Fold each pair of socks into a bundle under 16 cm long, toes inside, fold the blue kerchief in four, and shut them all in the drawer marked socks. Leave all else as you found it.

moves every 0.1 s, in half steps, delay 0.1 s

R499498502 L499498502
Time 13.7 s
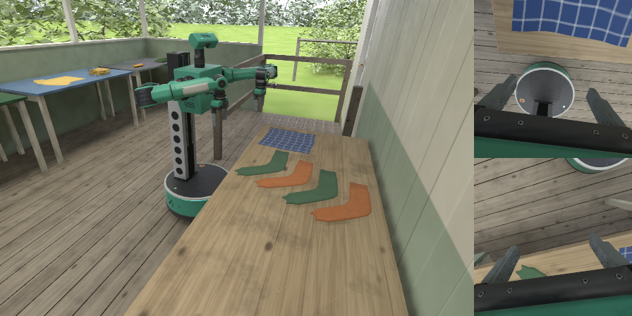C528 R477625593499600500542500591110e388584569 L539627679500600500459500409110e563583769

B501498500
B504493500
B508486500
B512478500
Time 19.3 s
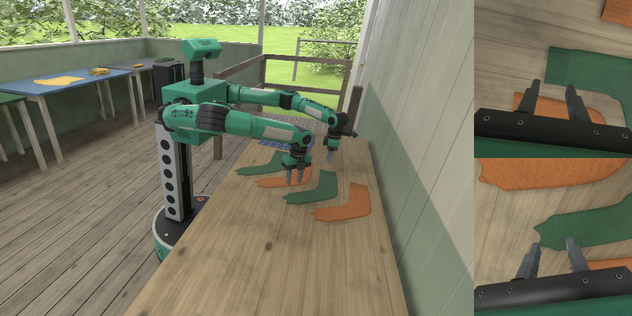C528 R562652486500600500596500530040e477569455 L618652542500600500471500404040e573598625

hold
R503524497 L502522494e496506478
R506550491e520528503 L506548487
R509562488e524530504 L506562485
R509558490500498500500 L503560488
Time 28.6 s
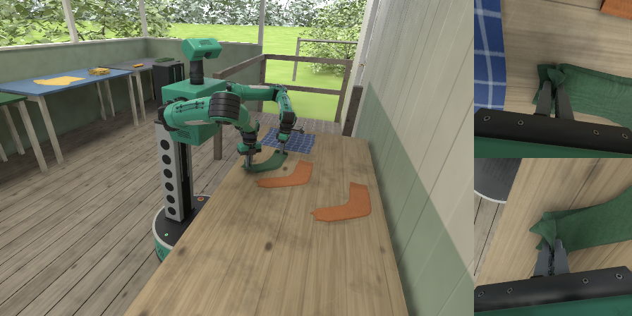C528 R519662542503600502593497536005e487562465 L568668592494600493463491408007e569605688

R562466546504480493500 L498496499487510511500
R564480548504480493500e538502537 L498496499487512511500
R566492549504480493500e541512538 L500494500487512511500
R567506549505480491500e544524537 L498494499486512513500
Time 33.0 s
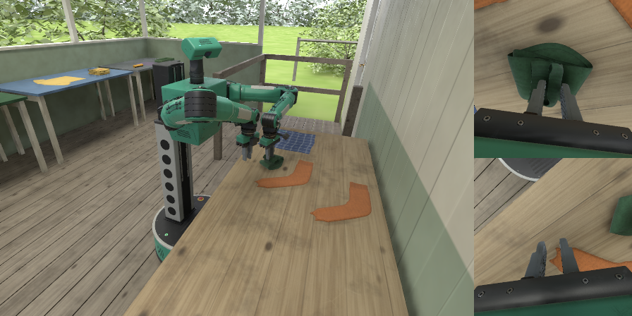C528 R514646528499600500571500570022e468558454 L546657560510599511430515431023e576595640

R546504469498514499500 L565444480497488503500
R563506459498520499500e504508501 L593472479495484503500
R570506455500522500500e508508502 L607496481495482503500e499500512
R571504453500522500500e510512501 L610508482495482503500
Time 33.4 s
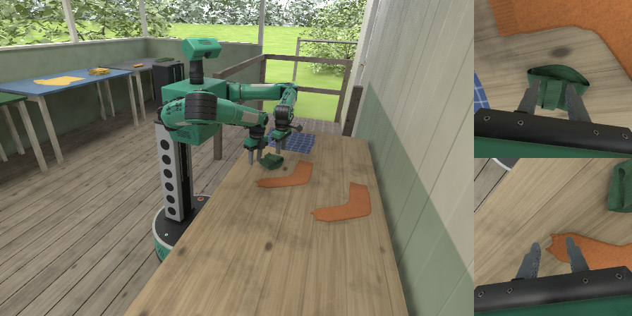C528 R524648520499600500579501561040e469560453 L562647556507599509436512424039e576591642

R569504450499522498500e516514502 L612508483494482500500
R569506452499522498500e518516503 L610510482494482500500
R571506453500522500500e523516506 L611508480495482503500
R571506453500522500500e527516509 L609508480495482503500
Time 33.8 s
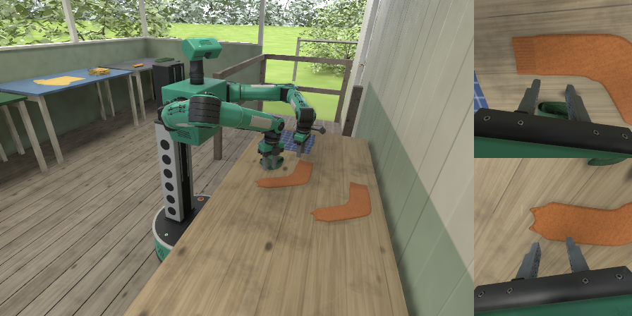C528 R540649509500600500588500547040e471562454 L587649552504600506447507415039e576592642

R569506452499522498500e528516510 L609508482494482500500
R566506454499522498500e530516512 L606508483494482500500
R563506457501520498500e531516515 L600508484494484500500
R556504463501516498500e529516514 L587506484496486501500
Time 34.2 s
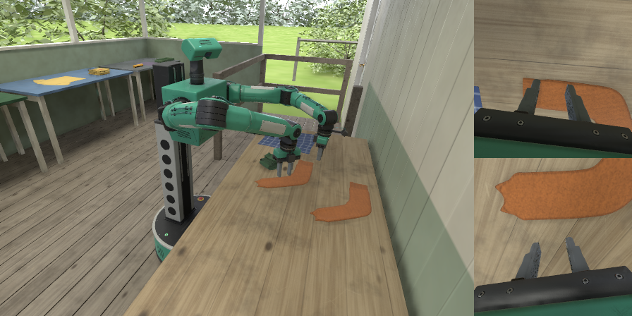C528 R556651499499600500595501531040e477566456 L611651548500600502459502409039e575594635

R543502470498514499500 L570504488496488499500
R523500483498508499500 L537502493498494499500
hold
hold
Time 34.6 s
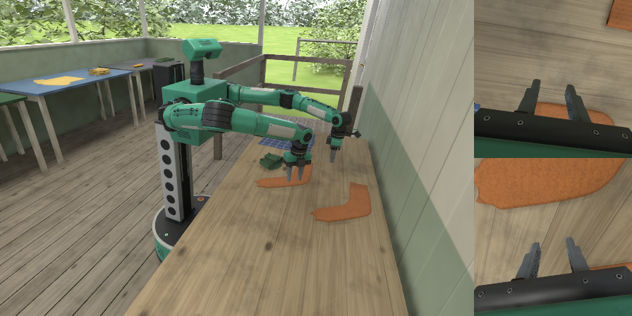C528 R564652493499600500597501523040e482568458 L623652546499600501465500406039e574596625

L498500501
L499500502
hold
B503498500
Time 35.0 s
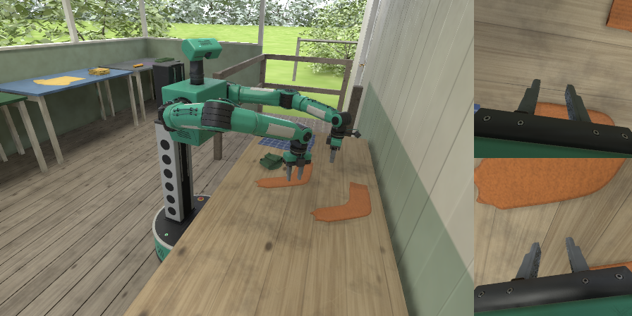C528 R564652493500600500597500523040e481568458 L623652546499600500465500406039e573596625

B511493500
B522487500
B532480501
B540475501
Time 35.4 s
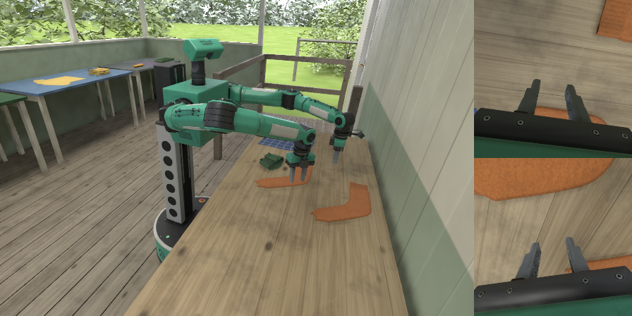C528 R568651487500600499597500523040e485568454 L627652540500600500465500406039e577596620

B544473501
B545472500
B542474500
B537478500
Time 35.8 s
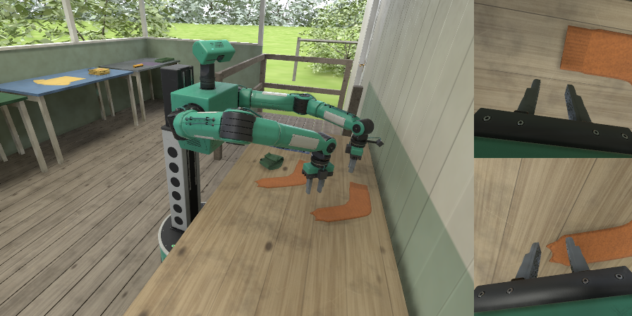C528 R581652468500600500597500524040e497568436 L641653521499600501465500406039e589596602

B528483500
B518489501
hold
hold
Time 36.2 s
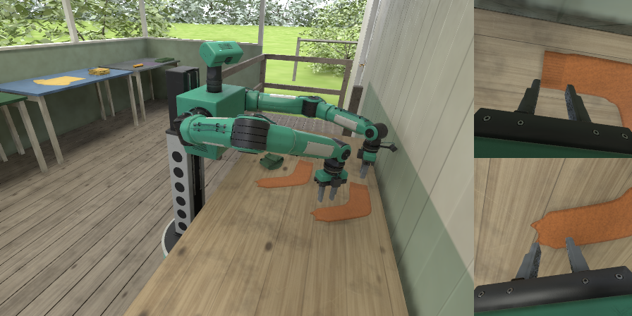C528 R589652458500600500597500524040e506568423 L648653511499600501466501406039e598596591

hold
hold
hold
hold
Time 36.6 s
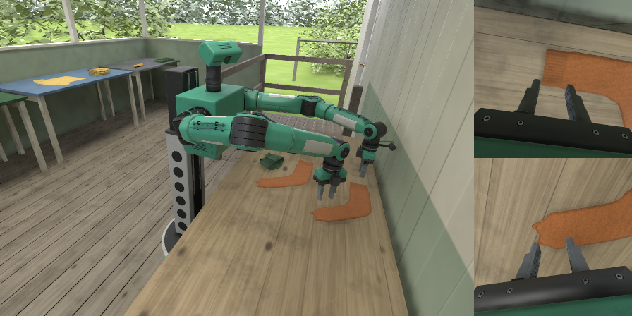C528 R588652459500600500597500524040e506568423 L647652512500600500466500406039e597596591

hold
hold
hold
hold
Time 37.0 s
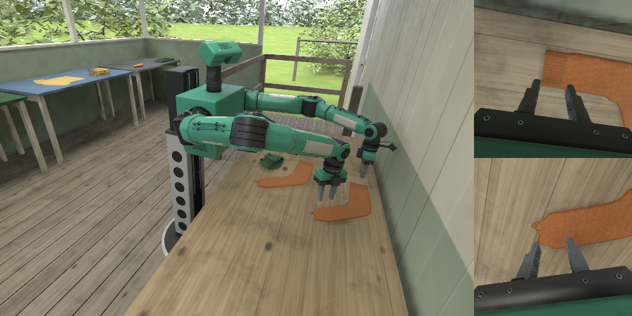C528 R588652459500600500597500524040e506568423 L647652511500600500466500406039e597596590

R499526498 L498524499
R498554493 L499548498
R498568491 L501560496
R500566494 L499558498
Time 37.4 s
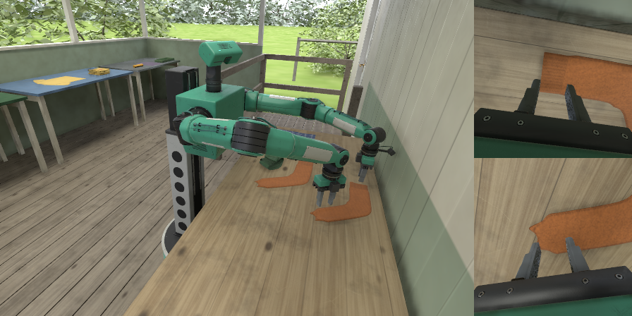C528 R588660457500600500597500524040e507571423 L648659511499600501466500406039e597599589

R499554498 L498550499
R498536501501498498500 L498536501
R498518501 L497518503
R498504501500500500500
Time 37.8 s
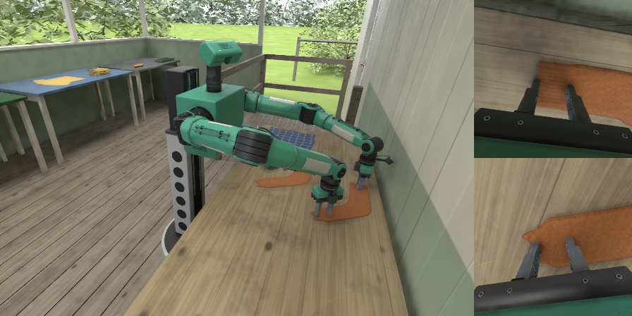C528 R588671457500600500597500525040e509577422 L648669510500600500466500406039e596605588

L498506501500500500500
hold
R499502502500500500490 L498506501500500500490
R499502502500500500490 L497506503500500500490
R499502504500500500490 L495506503500500500490
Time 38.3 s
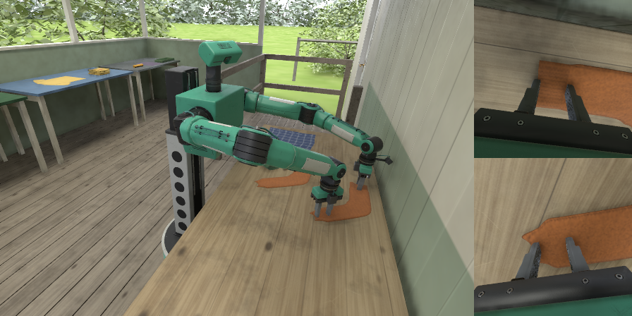C528 R588671457500600500597500524037e509578422 L648669510500600500466500406034e596606588

R499502504500500500490 L495506503500500500490
R498502501500500500490 L497506503500500500490
R498502501499500502490e509500506 L499506504499500502490
R498502501499500502491e509500506 L499506504499500502492
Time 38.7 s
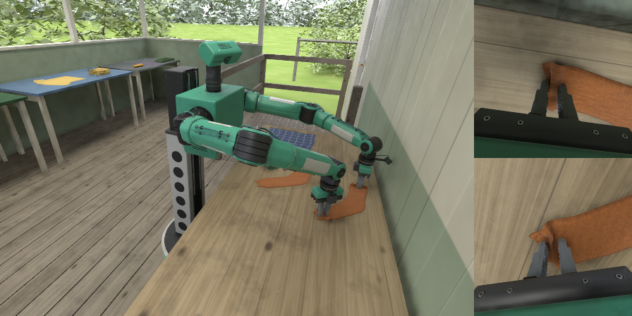C528 R588671457501600500597499524017e509578422 L647669510501600500466500406015e597606589

R499504502500500500495e505502503 L499506504500500500495
hold
hold
hold
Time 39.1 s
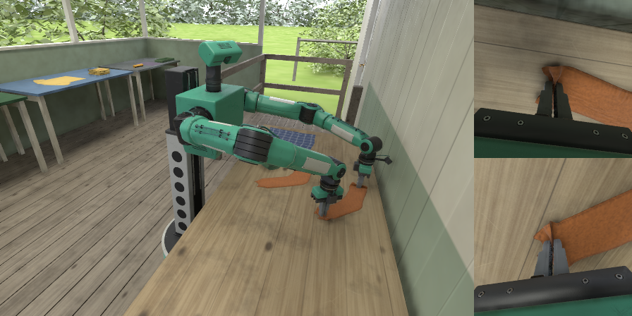C528 R588671457501600500597499524004e509577423 L648669510500600500466500406004e597606589

hold
R507474506 L491480494
R511442513 L485454488e499472487
R502414523 L476424498
R485402533 L467406516
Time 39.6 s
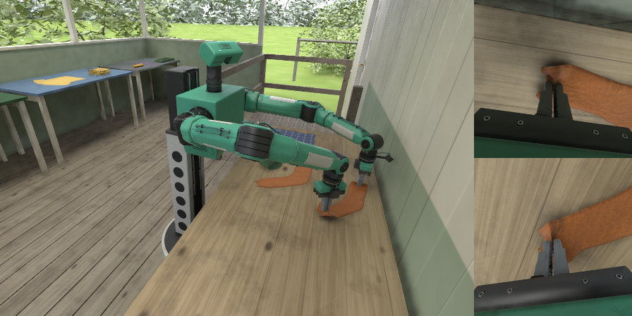C528 R590663459500600500597500524004e510574424 L646663508500600500466500406004e597603588

R467406545 L458408534500500500500
R452422553e480452505 L451424549
R440452562499502502500e481458503 L443450563e508474579
R429476572e487472503 L435474573501502502500e508484587
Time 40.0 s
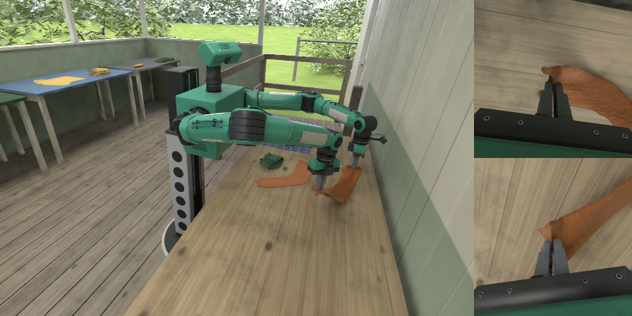C528 R582644469501600500597499524004e505563424 L636644516501600500466500406004e599594601

R423490577e491478504 L432490577
R423496577500502500500e496480507 L430496576499502502500
R423498579501504502500e501480511 L429498578499504502500
R423500579501504502500e507482514 L430502576
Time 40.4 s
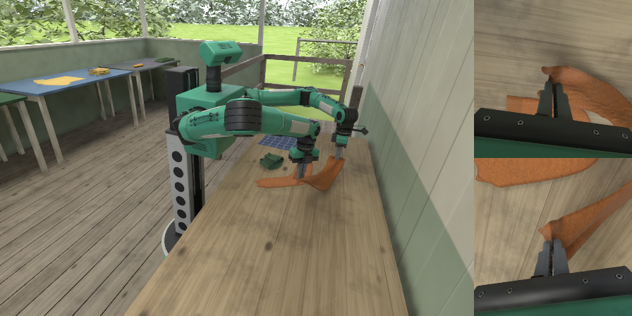C528 R566642486500600500597500522004e501557425 L621642533500600500464500407004e600591621

R426516573e516488519 L431514572502502501500
R432532569500502500500 L434532569
R441558559 L442558561
R451576549 L451578551
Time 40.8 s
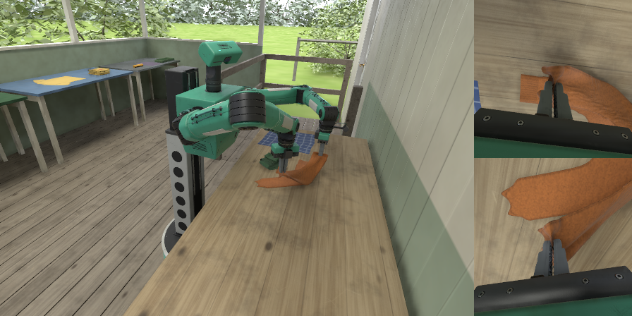C528 R550647502500600499598500520004e504553429 L607647548501600500463501407004e598593639

R457576544 L457578544
R457566542e550526530 L457566544
R461550537e542520530 L460548539
R467536530e533520523 L467534530
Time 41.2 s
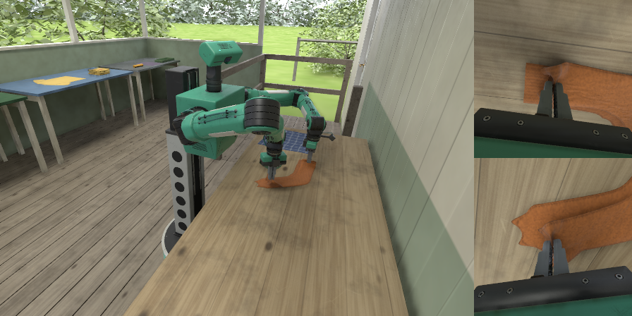C528 R541663511500600500598500520004e515559435 L597664558500600501463501407004e594601649

R481518516502500501500e516514510 L481518516499500502500
hold
hold
hold
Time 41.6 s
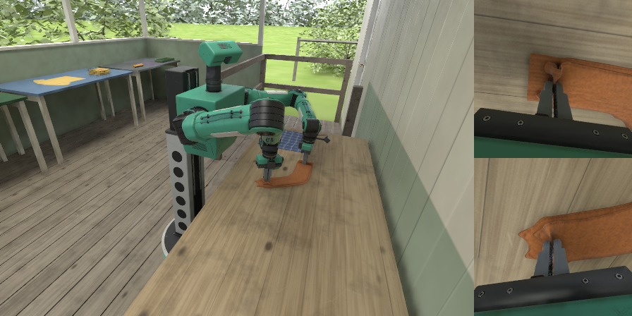C528 R538667514499600500598501520004e520561439 L594667561500600500463500407004e593603654

hold
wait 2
R499500498
hold
hold
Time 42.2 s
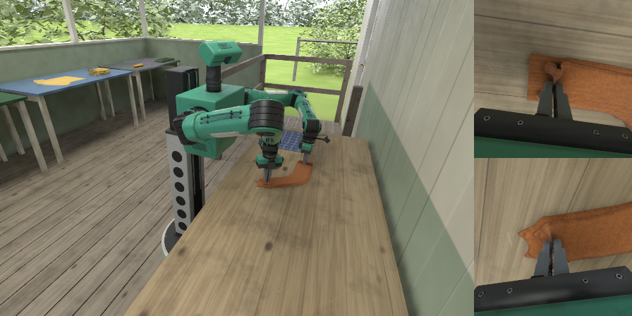C528 R538667514499600500598501520004e519561438 L594667561499600500463500407004e593603654

hold
R498494501500500500540 L498494499500500500540
R496490499500500500540 L500490500500500500540
R497494497498500499540 L505494505501502498536
R495502495499500498523 L509500511
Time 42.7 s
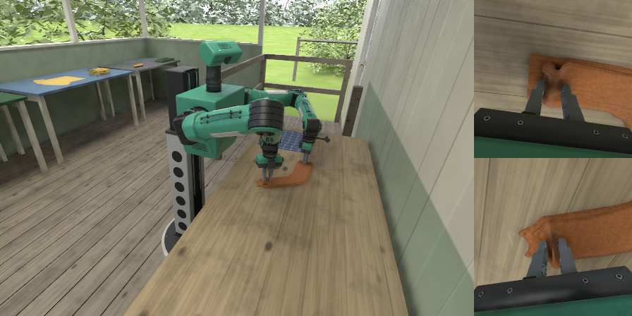C528 R538666514499600500598501520029e519561438 L595666561499600500463500407037e593603654

R497516495 L508510508
R497526497 L501514502
R498520499 L498510499
hold
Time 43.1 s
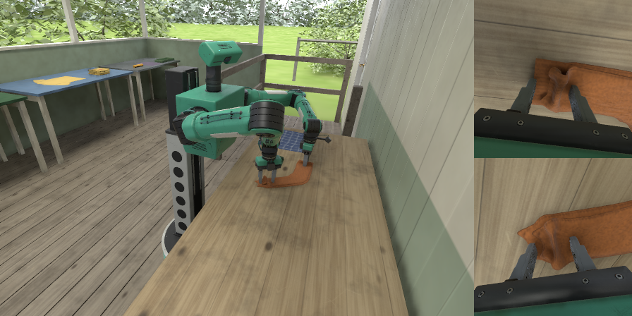C528 R537670513500600500598500520052e520563438 L596668563500600501462501408052e592604655

hold
hold
R498504501499500502460 L496502499500500500460
R498504501499500502460 L496502499500500500460e501498496
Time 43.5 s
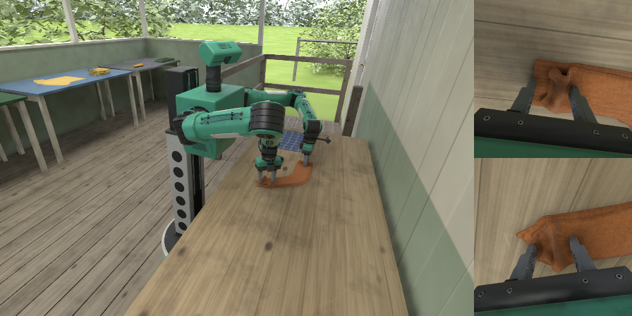C528 R537670513501600500598499520051e520563438 L596668563500600500462500408052e592604655

R498504501500500500460 L496502501500500500460e502496494
R496504499500500500490 L498502501500500500471
R494502498499500502495
hold
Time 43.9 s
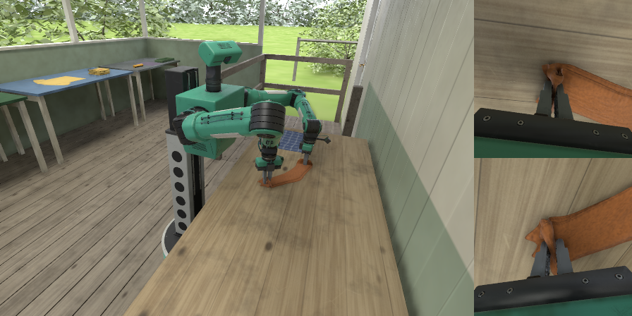C528 R538670514501600500598499520011e520563438 L596669563500600499462499408005e592603655

R496504499
hold
hold
hold
hold
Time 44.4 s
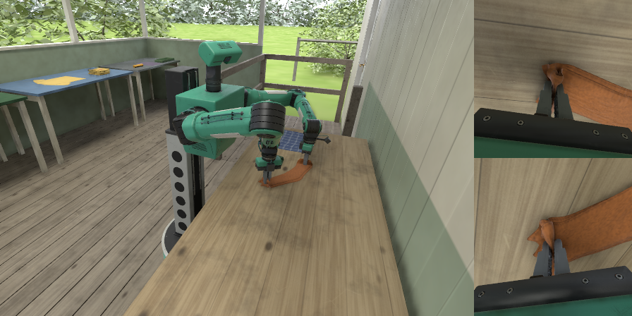C528 R538670514501600500598499521005e520563438 L596669563500600499462499408005e592603655

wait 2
R511480507502494499500 L499500502497504503500
R526456517503486497500 L499500502491510510500
R540444527502482494500 L499498502486512513500
R551446533502480492500e504476518 L498496501486512513500
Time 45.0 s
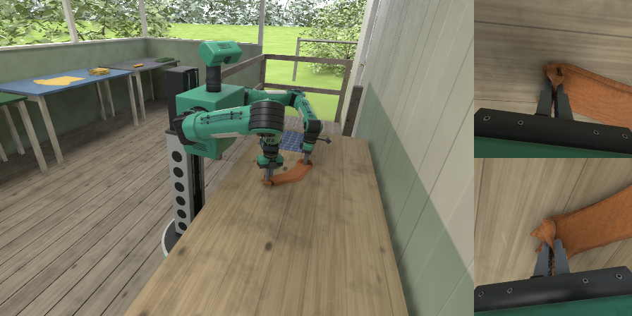C528 R541666515502600501597498525005e520561439 L596669563496600497458495409005e591604657

R560454537504480493500e510484523 L498496499486512513500
R566464541504480493500e520498526 L499496498486512513500
R569480544504480493500e528510526 L498496499486512513500
R571492544504480493500e533518530 L498494499487512511500
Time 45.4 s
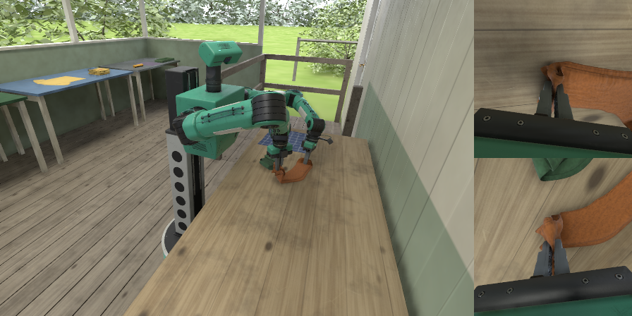C528 R554656524507600504592493539005e522557444 L596668563486598487452482415005e589605661

R569506544505480491500e537528533 L498494499487512511500
R568520541505480491500e537536531 L496496499489512511500
R560534537505480491500e535542530 L496498499494506509500
R550542530505480491500e531544525 L499498498497502503500
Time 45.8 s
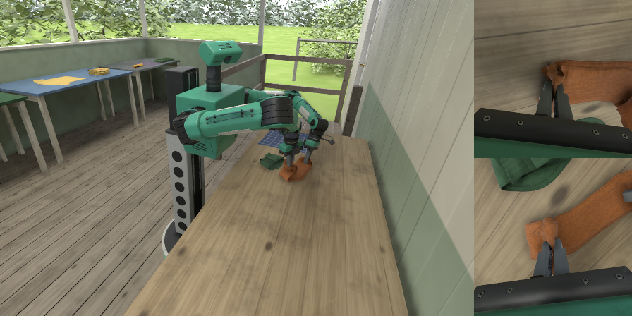C528 R570657533511599508584487552005e530563452 L596667563476595479446469422005e587606664

R534540522504484493500e524538519
R521532514503486495517
R509518506
hold
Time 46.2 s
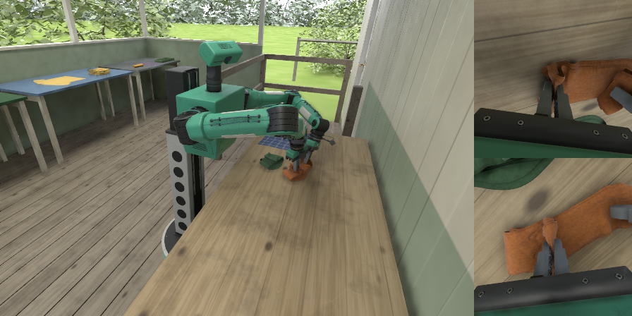C528 R579666539514598512576482562009e535570456 L596667563474594478446467422005e587607664

hold
R497492497
R490462491
R479432484
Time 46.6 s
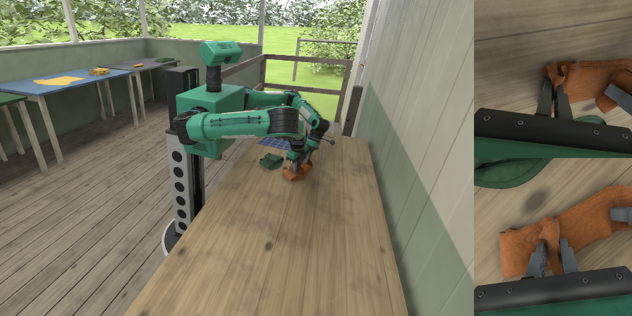C528 R579666539514598513575481563022e535571456 L596667563474594478446467422005e587607664

R461422469 L496496499
R442430453 L494492498501500498500
R429446441497500503500e441460443 L490476491504504493500
R420466435494500507500e442468447 L484456481507508489500
